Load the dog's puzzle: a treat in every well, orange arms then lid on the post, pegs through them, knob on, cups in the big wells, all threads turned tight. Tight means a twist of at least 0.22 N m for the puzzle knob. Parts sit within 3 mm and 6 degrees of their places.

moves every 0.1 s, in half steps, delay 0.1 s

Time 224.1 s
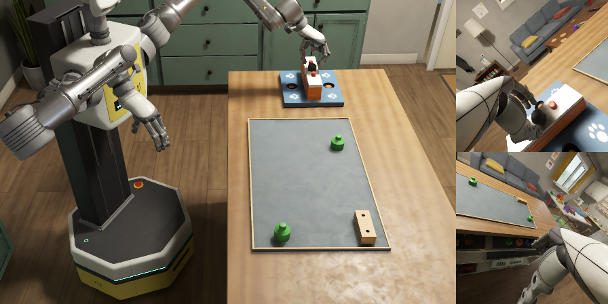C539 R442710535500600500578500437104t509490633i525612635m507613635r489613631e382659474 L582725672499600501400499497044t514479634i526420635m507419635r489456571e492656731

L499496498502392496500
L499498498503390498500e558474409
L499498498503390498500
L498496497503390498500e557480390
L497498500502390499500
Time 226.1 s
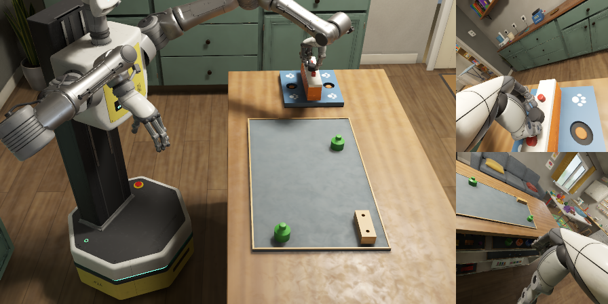C539 R442710535500600500578500437104t509490633i525612635m507613635r489613631e382659474 L582728672500600500563500422029t515472634i526427635m507427636r489456571e518658681

L497498502500508500500t500495498i499503499m500504498r500500499
L498500501500542500500t501489497i499505498m500505497r500500497e490482514
L498500501500582500500t501487497i499506499m500506498
L496498501500604500500t501487497i500506499m500506498r500500497
L497498502499608498500t501488498r500500497
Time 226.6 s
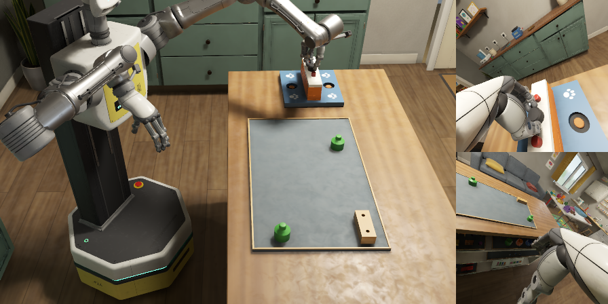C539 R442710535500600500578500437104t509490633i525612635m507613635r489613631e382659474 L582728672499600500520500402027t515472633i526428635m507428635r489456568e513652690

L497498502497608500500t501488497i499506498m499507498r500500497
L498498501497608500500t501487497r500500497e462504601
L498498501499610498500t501487497r500499497
L498498501499608498500t500488497m500506498r500499497
L497498500497608500500t500488497r500499497
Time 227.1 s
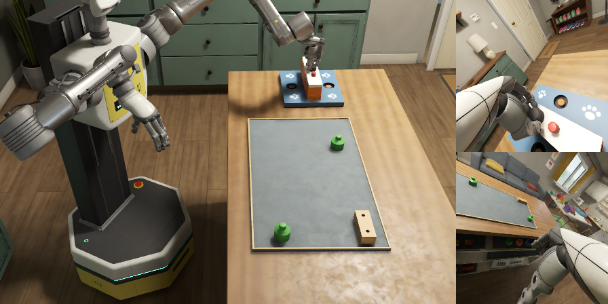C539 R442710535500600500578500437104t509490633i525612635m507613635r489613631e382659474 L582728672499600501431500428027t515471634i525428635m506429635r489456563e503652715

L497498500497608500500t500488497e447522587
L497498500497608500500t500488497r500499498
L497498500497606500500t500488497
L498498501497600500500t500489498r500498499
L498498501496592498500t500489498i500507499e475506527
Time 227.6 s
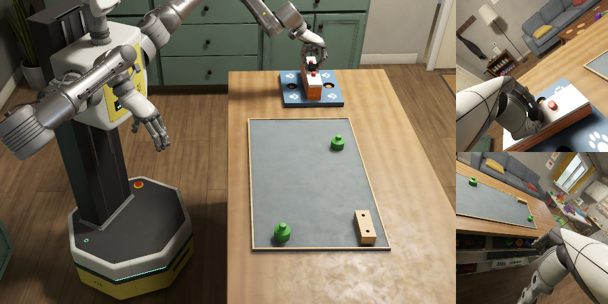C539 R442710536500600500578500437104t509490633i525612635m507613635r489613631e382659474 L582729672499600501401499513027t515471633i525428635m506428635r489454560e491658733

L497498500497586500500t500489498
L497498500497582500500t499488497
L498498501498578501500t499488497
L498498501498580501500t499488497
L497498500500584500500t499488497
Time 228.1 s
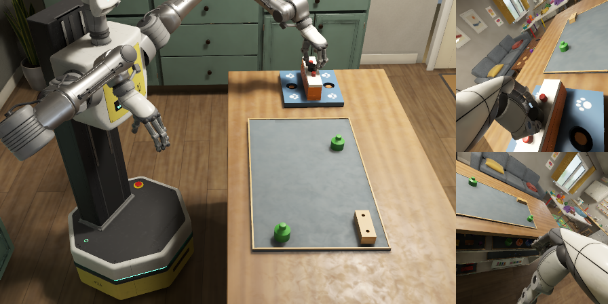C539 R442710535500600500578500437104t509490633i525612635m507613635r489613631e382659474 L582729672500600501435499576027t515471634i526428635m506429635r489453560e491658732

L497498500500590500500t499488497
L496498498498594501500t499488497e563524440
L496498498500598503500t499488497
L496498498501604502500t499488497
L497498500501608502500t499488497e582542387
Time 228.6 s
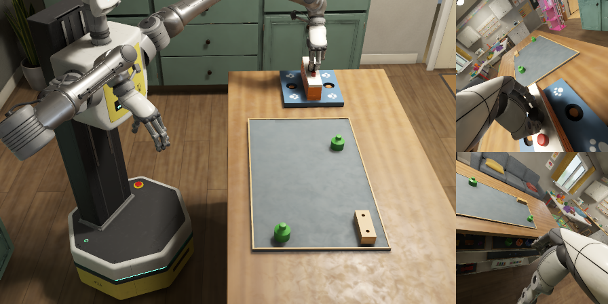C539 R442710535500600500578500437104t509490633i525612635m507613635r489613631e382659474 L582729672501600500512500599027t515471634i526428635m506429635r489453560e506665719

L497498500501610502500t499488497
L496498498501602502500t499488497
L494498499502566503500t499488497i498507498
L494498499504528502500t499488497
Lt499487497
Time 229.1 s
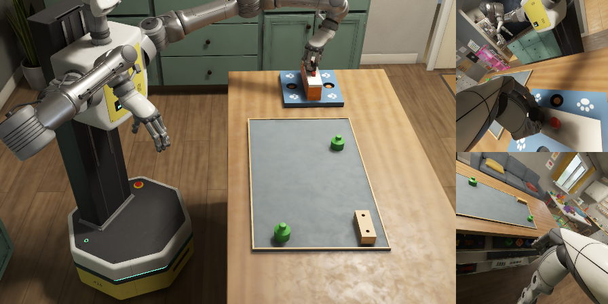C539 R442710535500600500578500437104t509490633i525612635m507613635r489613631e382659474 L582729672500600498572501569027t515472634i526429635m506429635r489453560e518673697

Lt499487496i499506498
Lt499490498i500504499m500504499
L494494499503500500500t500497500i500501500m500501500
L494492499506500501500t500501500i500499500m500499500
hold
